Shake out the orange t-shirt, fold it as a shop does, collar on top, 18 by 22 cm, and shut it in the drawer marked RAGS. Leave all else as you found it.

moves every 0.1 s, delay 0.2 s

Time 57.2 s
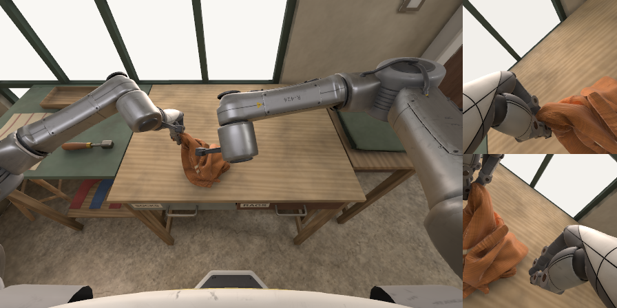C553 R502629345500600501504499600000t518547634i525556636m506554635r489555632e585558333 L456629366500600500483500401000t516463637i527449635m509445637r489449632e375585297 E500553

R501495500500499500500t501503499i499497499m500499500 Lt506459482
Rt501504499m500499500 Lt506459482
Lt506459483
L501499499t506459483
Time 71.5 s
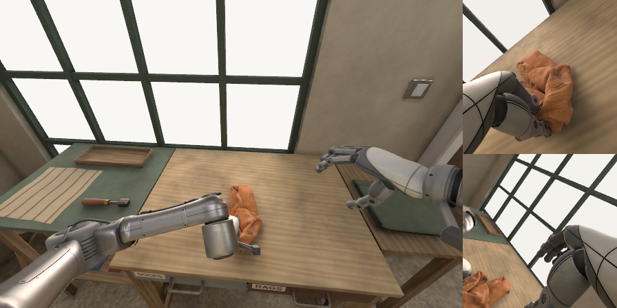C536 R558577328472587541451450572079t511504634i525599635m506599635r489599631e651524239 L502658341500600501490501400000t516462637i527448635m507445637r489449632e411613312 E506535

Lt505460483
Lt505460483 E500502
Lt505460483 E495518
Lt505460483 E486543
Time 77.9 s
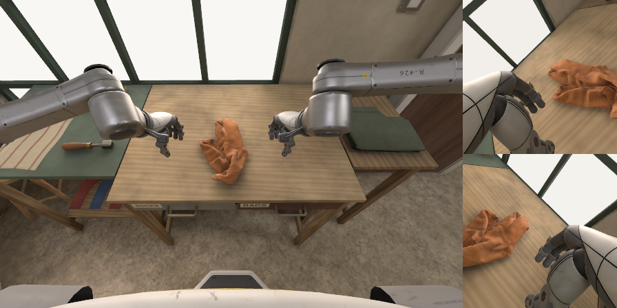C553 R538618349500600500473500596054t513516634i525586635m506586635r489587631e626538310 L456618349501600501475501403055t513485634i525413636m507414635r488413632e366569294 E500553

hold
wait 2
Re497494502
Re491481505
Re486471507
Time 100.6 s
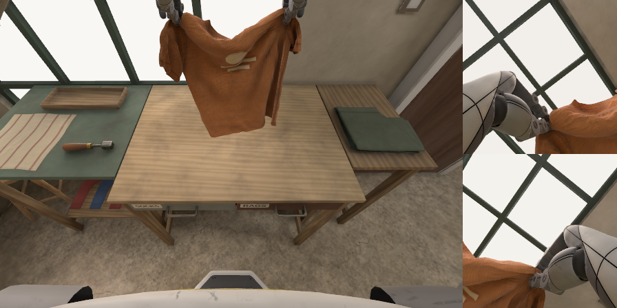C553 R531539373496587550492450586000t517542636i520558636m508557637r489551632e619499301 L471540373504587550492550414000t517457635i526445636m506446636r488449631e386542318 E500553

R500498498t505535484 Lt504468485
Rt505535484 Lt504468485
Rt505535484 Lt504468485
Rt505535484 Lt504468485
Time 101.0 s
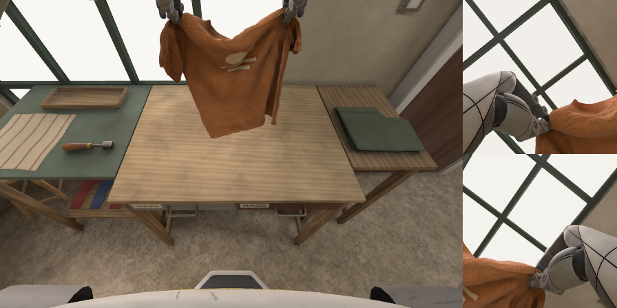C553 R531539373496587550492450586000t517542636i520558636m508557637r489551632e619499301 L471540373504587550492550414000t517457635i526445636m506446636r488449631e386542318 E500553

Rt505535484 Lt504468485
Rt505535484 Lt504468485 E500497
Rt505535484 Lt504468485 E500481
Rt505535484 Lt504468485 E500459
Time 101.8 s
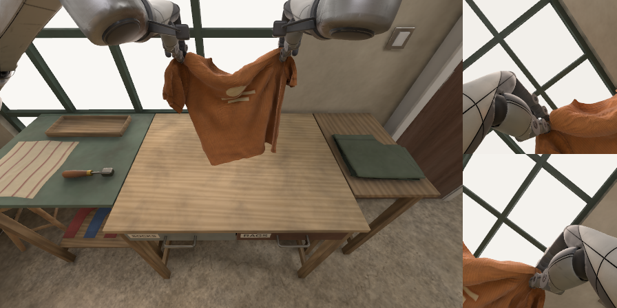C544 R531542371496587550492450586000t517542636i520558636m508557637r489551632e619502299 L471543371504587550492550414000t517457635i526445636m506446636r488449631e386545316 E500544

Rt505535484 Lt504468485
Rt505535484 Lt504468485
Rt505535484 Lt504468485
Rt505535484 Lt504468485
Rt505535484 Lt504468485
Rt505535484 Lt504468485
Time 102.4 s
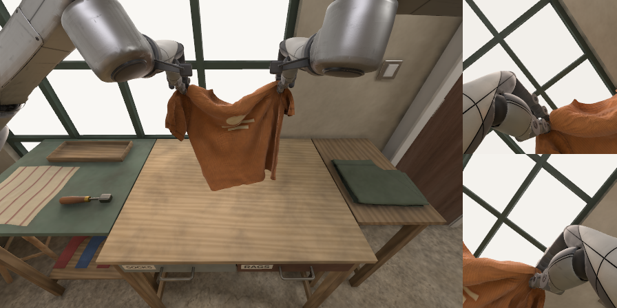C539 R531544370496587550492450586000t517542636i520558636m508557637r489551632e619504299 L471544371504587550492550414000t517457635i526445636m506446636r488449631e386547315 E500539

Rt505535484 L499498499t504468485
R501501499t505535484 L498497499t504468485
R502502499t505535484 L497496498t504468485
R504503499t505535484 L496494498t504468485
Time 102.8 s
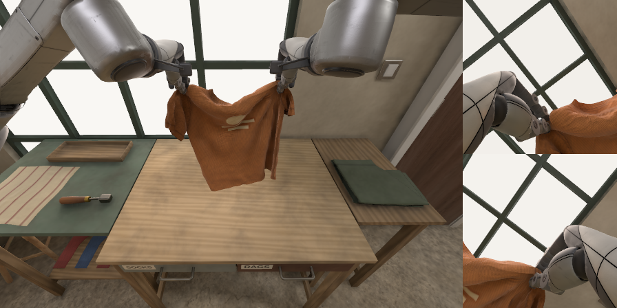C539 R531544370496587550492450586000t517542636i520558636m508557637r489551632e619504299 L470544371504587550492550414000t517457635i526445636m506446636r488449631e386547315 E500539

R505503499t505535484 L495492498t504468485
R506504499t505535484 L494491499t504468485
R506504499t505535484 L494491499t504468485
R506504499t505535484 L494492498t504468485
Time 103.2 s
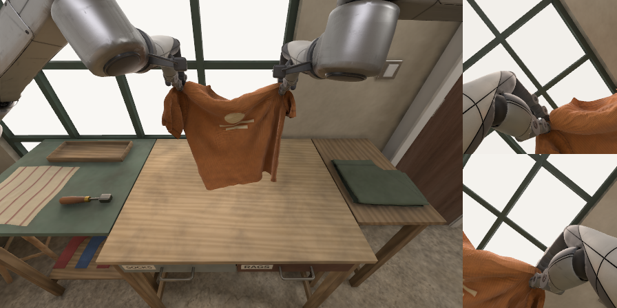C539 R532545371496587550492450586000t517542636i520558636m508557637r489551632e620505298 L468542371504587550492550414000t517457635i526445636m506446636r488449631e385546314 E500539

R505504499t505535484 L494492498t504468485
R504503499t505535484 L495493499t504468485
R503501499t505535484 L497495499t504468485
Rt505535484 Lt504468485
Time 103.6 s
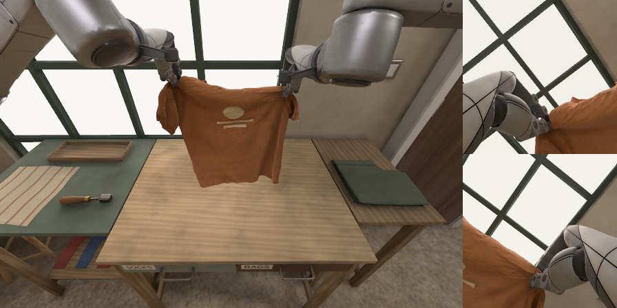C539 R535547371496587550492450586000t517542636i520558636m508557637r489551632e622507297 L466539371504587550492550414000t517457635i526445636m506446636r488449631e383544312 E500539

Rt505535484 Lt504468485
Rt505535484 Lt504468485
Rt505535484 Lt504468485
Rt505535484 Lt504468485
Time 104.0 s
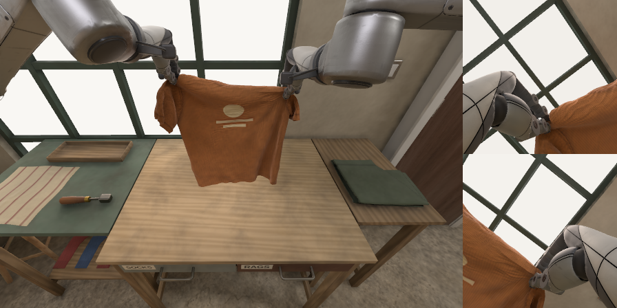C539 R535548371496587550492450586000t517542636i520558636m508557637r489551632e622507297 L465538371504587550492550414000t517457635i526445636m506446636r488449631e383544312 E500539

Rt505535484 Lt504468485
Rt505535484 Lt504468485
Rt505535484 Lt504468485
Rt505535484 Lt504468485
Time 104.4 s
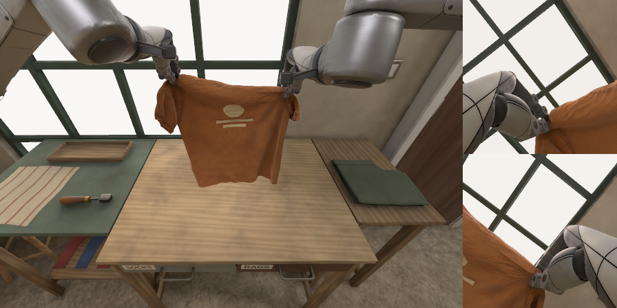C539 R535548371496587550492450586000t517542636i520558636m508557637r489551632e622507297 L466538371504587550492550414000t517457635i526445636m506446636r488449631e383544312 E500539

Rt505535484 Lt504468485
Rt505535484 Lt504468485
Rt505535484 Lt504468485
R500493501t505535484 L501490501t504468485
R499475509t505535484 L501464510t504468485e512485507
R499462515t505535484 L502447515t504468485e517476509
R499472510t505535484 L502461510t504468485
R500505497t505535484 L501502496t504468485
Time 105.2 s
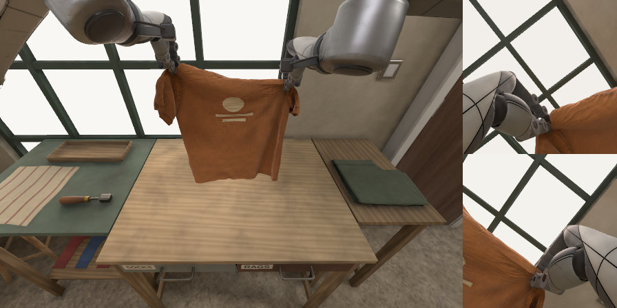C539 R535541374496587550492450586000t517542636i520558636m508557637r489551632e622505296 L466529374504587550492550414000t517457635i526445636m506446636r488449631e385541313 E500539

R500566477t505535484e505519509 L500565476t504468485e482538492
R499598466t505535484e504531517 L499598465t504468485e475556487
R498571473t505535484e501524515 L499572474t504468485
R499508497t505535484e499504504 L499509497t504468485
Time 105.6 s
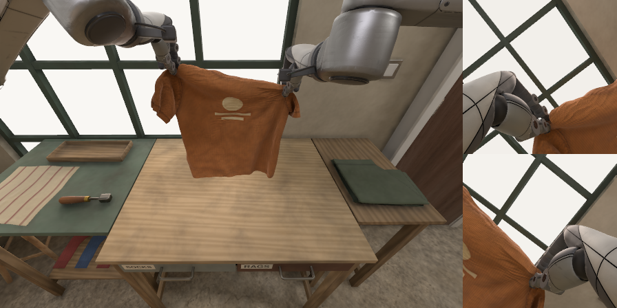C539 R535554370496587550492450586000t517542636i520558636m508557637r489551632e621506297 L466539370504587550492550414000t517457635i526445636m506446636r488449631e385541314 E500539

R501435529t505535484e495479492 L501435529t504468485
R502400544t505535484e490470490 L501400544t504468485
R502425531t505535484 L501427531t504468485
R500488505t505535484 L500490504t504468485
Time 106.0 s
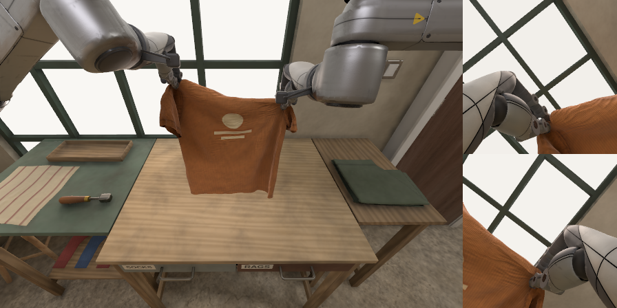C539 R535544376496587550492450586000t517542636i520558636m508557637r489551632e621505298 L466530376504587550492550414000t517457635i526445636m506446636r489449631e387540315 E500539

R498563476t505535484 L499563475t504468485e481537491
R498598461t505535484 L498597461t504468485e474554486
R498570470t505535484 L499571470t504468485
R499507496t505535484 L500508495t504468485
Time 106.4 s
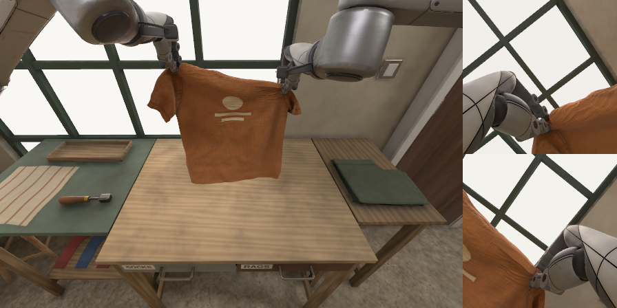C539 R535553373496587549492450586000t517542636i520558636m508557637r489551632e620506298 L466539373504587550492550414000t517457635i526445636m506446636r489449631e385541314 E500539

R502436529t505535484e498497500 L501436529t504468485e518469512
R503401544t505535484e489470490 L501401545t504468485e530451518
R503428531t505535484e488470491 L501427532t504468485e522465513
R500486505t505535484 L500489505t504468485
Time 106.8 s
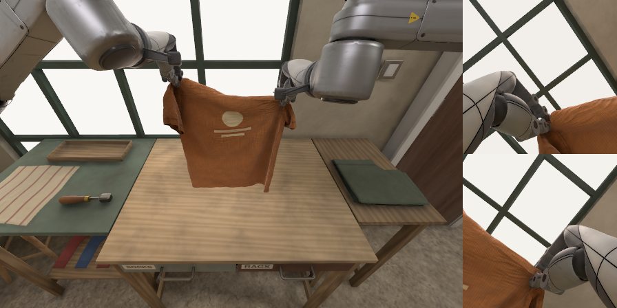C539 R535548377496587550492450586000t517542636i520558636m508557637r489551632e622511301 L466534376504587550493550414000t517457635i526445636m506446636r489449631e384546313 E500539

R498559480t505535484 L498560480t504468485
R498593470t505535484 L498593469t504468485e475553487
R499567478t505535484 L499568477t504468485
R500519495t505535484 L500520495t504468485
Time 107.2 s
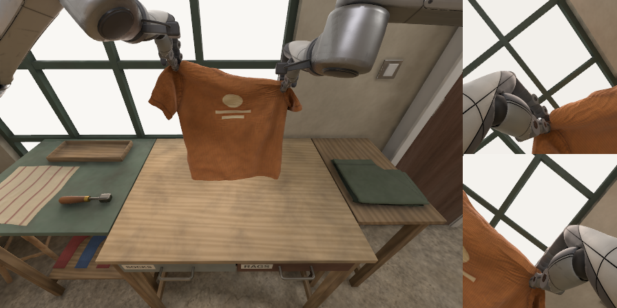C539 R535552377496587550492450586000t517542636i520558636m508557637r489551632e620506299 L466539377504587550492550414000t517457635i526445636m506446636r489449631e386541315 E500539

R501483514t505535484 L501483515t504468485
R501473523500500500500t505535484 L502473523t504468485
R500480517t505535484 L501480517t504468485
R500493506t505535484 Lt504468485
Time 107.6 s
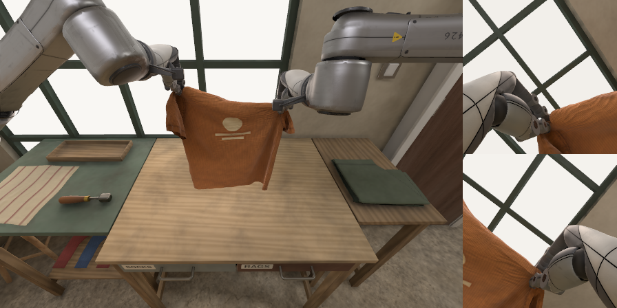C539 R535559378496586550492450586000t517542636i520558636m508557637r489551632e621512302 L466545377504586550492550414000t517457635i526445636m506446636r489449631e383550312 E500539

Rt505535484 Lt504468485
Rt505535484 Lt504468485
Rt505535484 Lt504468485
Rt505535484 Lt504468485
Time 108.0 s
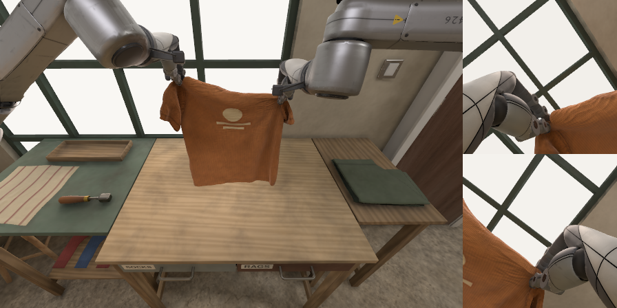C539 R535556381496587550492450586000t517542636i520558636m508557637r489551632e620511302 L466542380504587550492550414000t517457635i526445636m506446636r489449631e385547314 E500539

R500499499t505535484 L500499499t504468485
Rt505535484 Lt504468485
R500499499t505535484 Lt504468485
R500499499t505535484 Lt504468485
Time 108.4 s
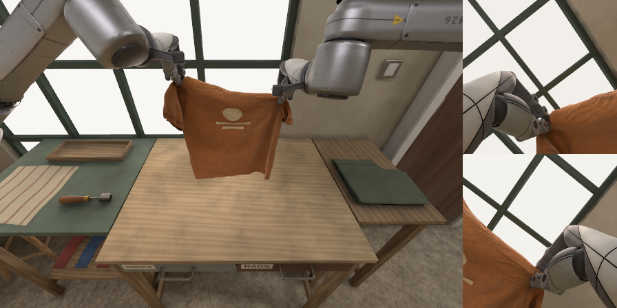C539 R535556381496587550492450586000t517542636i520558636m508557637r489551632e620511302 L466542380504587550492550414000t517457635i526445636m506446636r489449631e384547314 E500539

Rt505535484 Lt504468485
Rt505535484 Lt504468485
Rt505535484 Lt504468485
Rt505535484 Lt504468485
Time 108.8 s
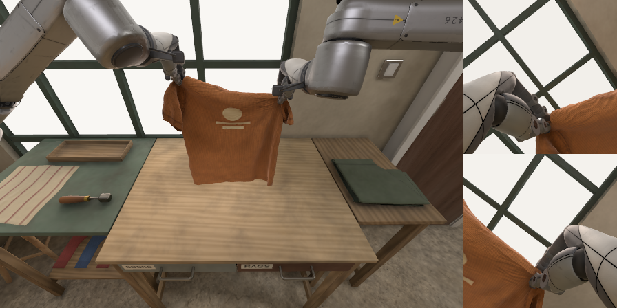C539 R535556381496587550492450586000t517542636i520558636m508557637r489551632e620511302 L466542380504587550492550414000t517457635i526445636m506446636r489449631e385547314 E500539

Rt505535484 Lt504468485
Rt505535484 Lt504468485
Rt505535484 Lt504468485
Rt505535484 Lt504468485
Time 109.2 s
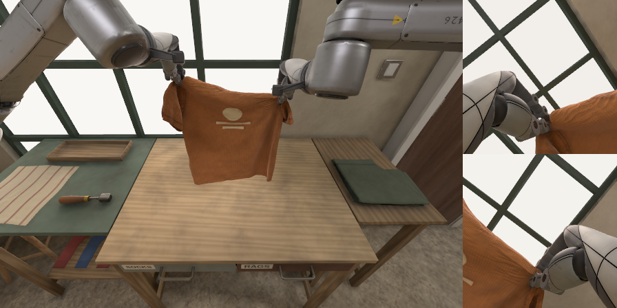C539 R535556381496587550492450586000t517542636i520558636m508557637r489551632e620511302 L466542380504587550492550414000t517457635i526445636m506446636r489449631e385547314 E500539

Rt505535484 Lt504468485
Rt505535484 Lt504468485
Rt505535484 Lt504468485
Rt505535484 Lt504468485
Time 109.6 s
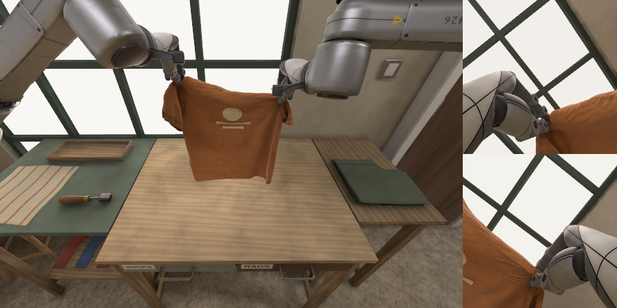C539 R535556381496587550492450586000t517542636i520558636m508557637r489551632e620511302 L466542380504587550492550414000t517457635i526445636m506446636r489449631e385547314 E500539

Rt505535484 Lt504468485
Rt505535484 Lt504468485
Rt505535484 Lt504468485
Rt505535484 Lt504468485
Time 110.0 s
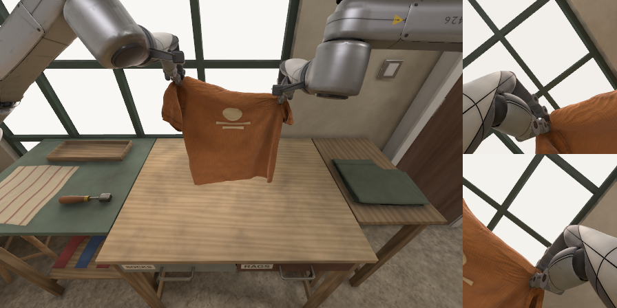C539 R535556381496587550492450586000t517542636i520558636m508557637r489551632e620511302 L466542380504587550492550414000t517457635i526445636m506446636r489449631e385547314 E500539

Rt505535484 Lt504468485
Rt505535484 Lt504468485
Rt505535484 Lt504468485
Rt505535484 Lt504468485
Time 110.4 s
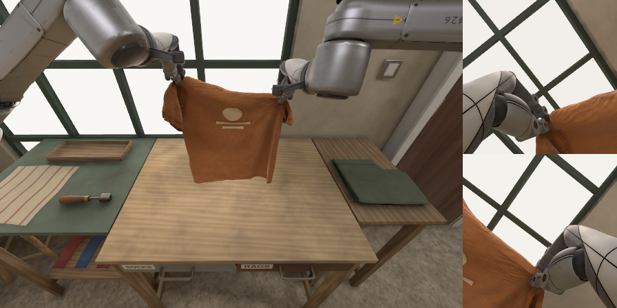C539 R535556381496587550492450586000t517542636i520558636m508557637r489551632e620511302 L466542380504587550492550414000t517457635i526445636m506446636r489449631e385547314 E500539

Rt505535484 Lt504468485
Rt505535484 Lt504468485
Rt505535484 Lt504468485
Rt505535484 Lt504468485
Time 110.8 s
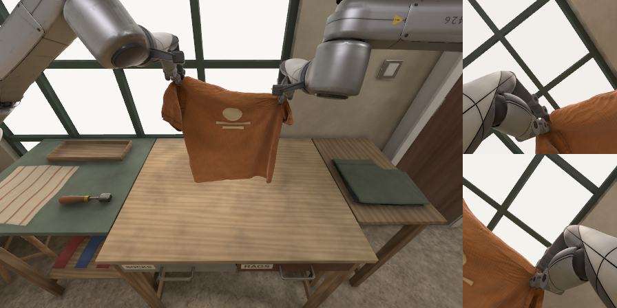C539 R535556381496587550492450586000t517542636i520558636m508557637r489551632e620511302 L466542380504587550492550414000t517457635i526445636m506446636r489449631e385547314 E500539

Rt505535484 Lt504468485
Rt505535484 Lt504468485
Rt505535484 Lt504468485
Rt505535484 Lt504468485
Rt505535484 Lt504468485
Rt505535484 Lt504468485
Rt505535484 Lt504468485
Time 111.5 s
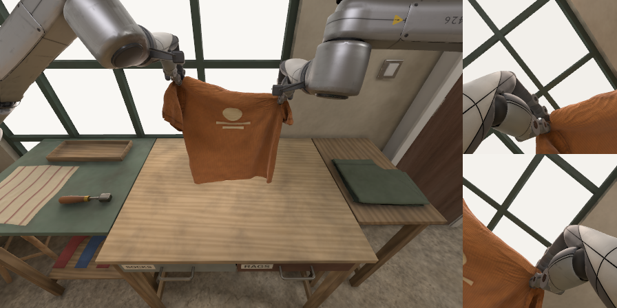C539 R535556381496587550492450586000t517542636i520558636m508557637r489551632e620511302 L466542380504587550492550414000t517457635i526445636m506446636r489449631e385547314 E500539

Rt505535484 Lt504468485
Rt505535484 Lt504468485
Rt505535484 Lt504468485
Rt505535484e496493500 Lt504468485
Rt505535484e492481496 Lt504468485
R499499498t505535484e488472493 Lt504468485
